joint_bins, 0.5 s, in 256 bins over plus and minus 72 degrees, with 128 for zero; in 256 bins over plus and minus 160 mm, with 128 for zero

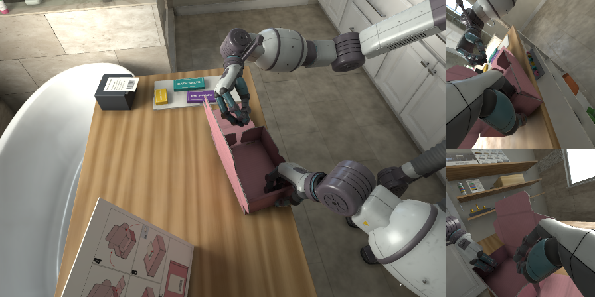R joints 56 26 -15 78 95 -76 -9, 771 -132 126, -33 75 -58, 82 53 22, 0, tips 19 53 150, 32 67 155, 5 65 155. L joints 69 43 -59 105 62 -57 -34, 716 94 30, 35 10 -93, -19 98 4, 3, tips 22 -49 151, 30 -73 153, 6 -73 154. Torso joints 495. Base. Camera 897 404 723, -7 -59 -81, -99 14 -2

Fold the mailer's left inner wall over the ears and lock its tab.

118 128 136 124 133 139 145 0 131 150 119 126 113 122 128 120 124 128 128 128 128 128 128 128 0 128 128 128 128 128 128 128 128 128 128 128 128 128
